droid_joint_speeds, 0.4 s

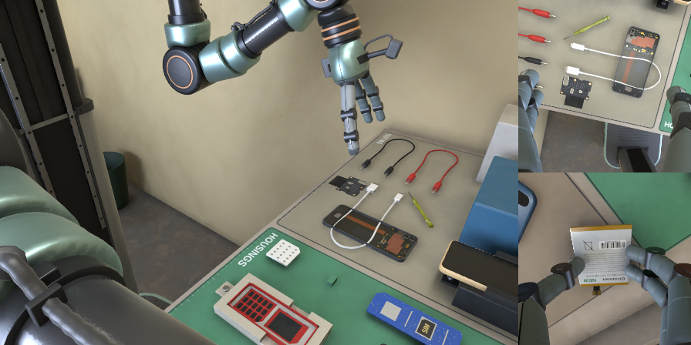R joints 35 6 56 6 -90 -46, 595 -295 35, 1 0 -100, 74 68 1, 41, tips 0 -29 145, 12 29 146, -12 29 147. L joints -4 2 130 1 -103 91, 441 242 160, 37 0 -93, 0 -100 0, 126, tips 0 75 145, 12 -74 147, -12 -74 147. Torso joints 794. Base. Camera 539 -329 398, -40 76 -51, 88 47 0

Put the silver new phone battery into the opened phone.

[-0.52, 0.29, 1.04, 0.31, -0.52, 0.27, 0.79, 0.000, 0.000, 0.000, 0.000, 0.000, 0.000, 0.000, 0.000, 0.000, 0.00, 0.00, -0.01, 0.00, 0.00, 0.00, 0.00, 0.000, 0.000, 0.000, 0.000, 0.000, 0.000, 0.000, 0.000, 0.000, 0.000, 0.000, 0.000, 0.000]
